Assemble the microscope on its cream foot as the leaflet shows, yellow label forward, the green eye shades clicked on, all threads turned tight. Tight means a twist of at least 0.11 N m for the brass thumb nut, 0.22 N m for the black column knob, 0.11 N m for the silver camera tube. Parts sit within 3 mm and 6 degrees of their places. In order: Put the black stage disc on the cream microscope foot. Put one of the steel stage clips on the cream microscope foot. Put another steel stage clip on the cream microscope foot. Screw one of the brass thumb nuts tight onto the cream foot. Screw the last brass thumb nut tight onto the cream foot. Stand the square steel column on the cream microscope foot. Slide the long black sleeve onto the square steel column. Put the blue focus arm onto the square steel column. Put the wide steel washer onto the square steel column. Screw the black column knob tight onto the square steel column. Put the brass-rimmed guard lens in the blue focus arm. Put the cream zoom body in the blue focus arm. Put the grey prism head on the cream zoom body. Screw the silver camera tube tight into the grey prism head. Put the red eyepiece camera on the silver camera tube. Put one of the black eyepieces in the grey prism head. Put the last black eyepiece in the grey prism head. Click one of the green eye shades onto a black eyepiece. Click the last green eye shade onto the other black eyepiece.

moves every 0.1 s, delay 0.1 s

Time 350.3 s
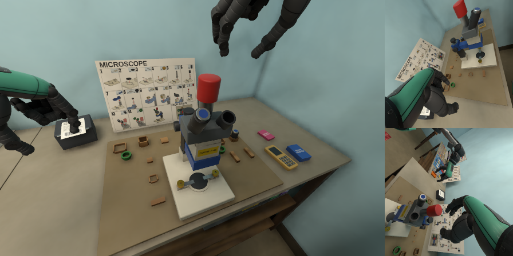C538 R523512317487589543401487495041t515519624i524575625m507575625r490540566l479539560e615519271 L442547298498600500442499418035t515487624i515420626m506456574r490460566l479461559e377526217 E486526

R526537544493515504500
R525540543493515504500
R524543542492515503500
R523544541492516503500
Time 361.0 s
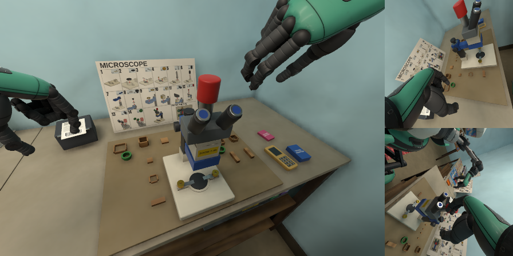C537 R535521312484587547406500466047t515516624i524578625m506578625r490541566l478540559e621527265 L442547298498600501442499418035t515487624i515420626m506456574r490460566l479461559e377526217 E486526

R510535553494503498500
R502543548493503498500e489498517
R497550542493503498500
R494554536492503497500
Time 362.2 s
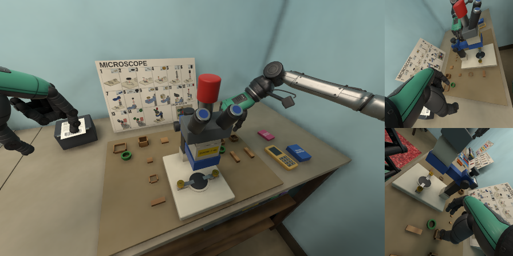C538 R536584352497600509402498478048t515516624i524578625m506578625r490541566l478540559e606535287 L442547298498600501442499418035t515487624i515420626m506456574r490460566l479461559e377526217 E486526

R498530501496501498500
R499517500
R500506499500500500500
hold
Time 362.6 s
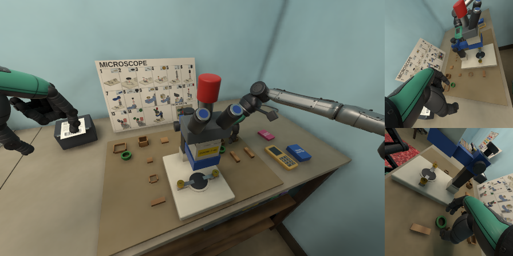C538 R535597353500600500402500480048t515516624i524578625m506578625r490541566l478540559e601538291 L442547298498600500442499418035t515487624i515420626m506456574r490460566l479461559e377526216 E486526

hold
hold
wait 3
R500506498
R500513498t500503500i500497500m500497500
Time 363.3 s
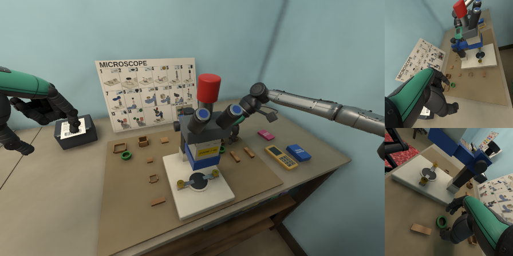C538 R535598353499600500402499480048t515516624i524578625m506578625r490541566l478540559e601538291 L442547298498600500442499418035t515487624i515420626m506456574r490460566l479461559e377526217 E486526

R500516498t500506500i500495500m500495500
R500515499500501500500m500495500
R500509499t500505500i500495500m500495500
Rt500504500i500495500m500495500
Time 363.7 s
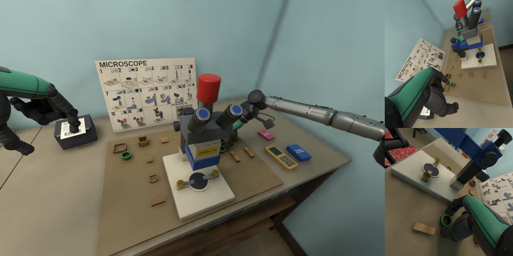C538 R535605353500600500402500481037t515521624i524573625m506573625r490541566l478540559e601540291 L442547298498600500442499418035t515487624i515420626m506456574r490460566l479461559e377526217 E486526

Rt500504500i500496500m500495500
Rt500504500i500495500m500495500
Rt500501500i500499500m500499500
Rt501508498i500497499m500497499r500500499
Rt501516496i499494498m500494497r500500497l501500498
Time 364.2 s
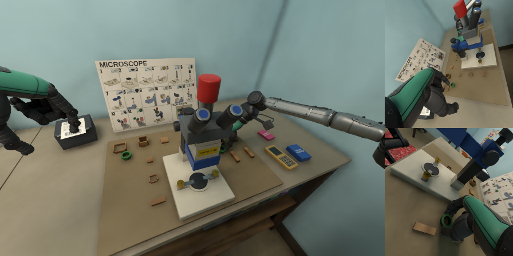C538 R535605353500600500402500481031t515523625i524569626m506569626r490541566l478540559e601541291 L442547298498600500442499418035t515487624i515420626m506456574r490460566l479461559e377526217 E486526

R500498499t502519495i499492498m500492497
R500492499i499491498r500500497l501500497
R501484497t501518495i499490498m500491497r500500497
R504473492l500500498e507488494
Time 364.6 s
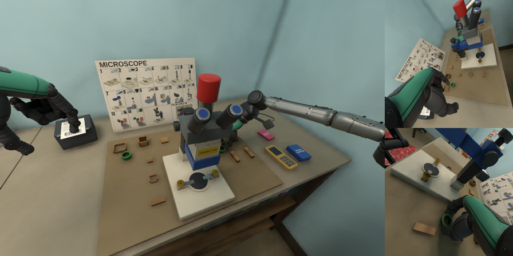C538 R535604353500600500402500481028t515525624i524569625m506568625r490541563l479540557e601540291 L442547298498600500442499418035t515487624i515420626m506456574r490460566l479461559e377526217 E486526

R507463485501500500500r500500497l500500498
R510454478502500500500
R511450472503500501500r500501497l500501498
R510447469504500501500
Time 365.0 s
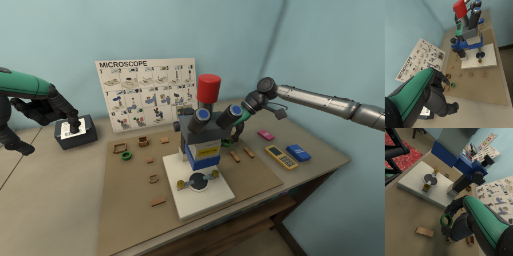C538 R537590347500600502402500481028t515525624i524569625m506568625r490540559l479540554e607536285 L442547298498600500442499418035t515487624i515420626m506456574r490460566l479461559e377526217 E486526

R508448467504500501500r500501498l500501498
R506448467505500501500
R503448467506499502500
R501447466506499503500t502518495r499501499l500501499
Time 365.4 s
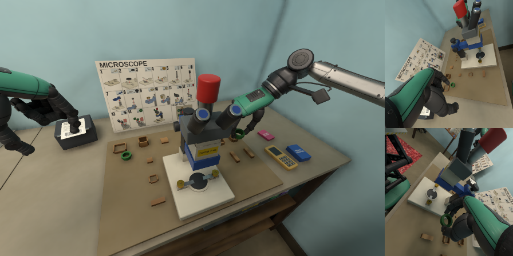C537 R541568335498600510402500481028t515525624i524569625m506568625r490541557l478541552e616533274 L442547298498600500442499418035t515487624i515420626m506456574r490460566l479461559e377526217 E486526

R498447466507500503500
R495448466508500503500e506494486
R493450466508500503500e504492488
R489452466509500503500
